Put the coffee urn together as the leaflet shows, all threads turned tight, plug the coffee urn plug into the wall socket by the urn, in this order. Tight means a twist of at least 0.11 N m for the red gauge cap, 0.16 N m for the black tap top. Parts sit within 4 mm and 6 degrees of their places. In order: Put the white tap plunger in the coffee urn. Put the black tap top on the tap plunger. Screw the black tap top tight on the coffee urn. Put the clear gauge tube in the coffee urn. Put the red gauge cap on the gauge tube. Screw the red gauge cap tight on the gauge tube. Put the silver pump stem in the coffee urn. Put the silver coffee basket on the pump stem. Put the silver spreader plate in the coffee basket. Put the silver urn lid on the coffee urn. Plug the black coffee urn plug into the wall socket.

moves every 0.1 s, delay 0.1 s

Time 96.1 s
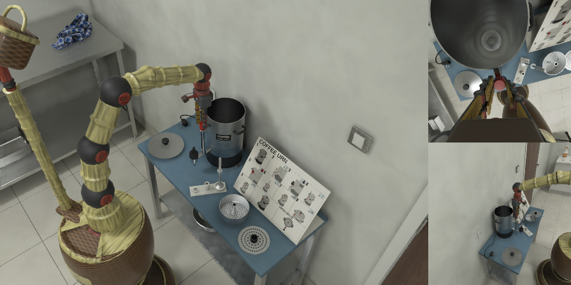C546 R488809581499600500534500406029e417709511

R500500499500559499500
R500500499500559499500
R501500499500558499500
R501500499500558499500
R501500499500559499500
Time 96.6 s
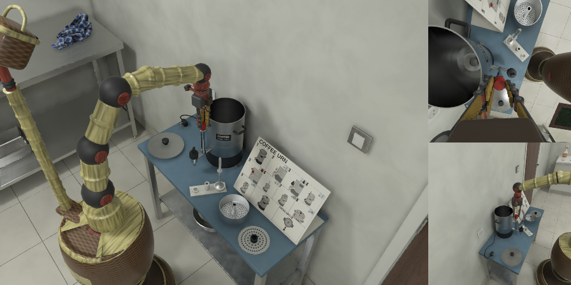C546 R488809581499600500435500424029e416709510

R501500499500559499500
R501500499500559499500
R501500499500559499500
R501500499500558500500
R501500499500554500500
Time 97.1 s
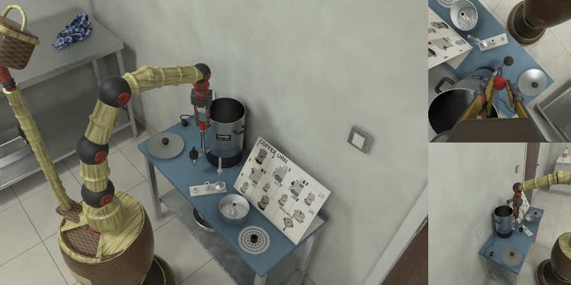C546 R488809581500600500402500519029e416709510

R500500499500535499500
R501500499500515500500
hold
hold
R501500499500500500517
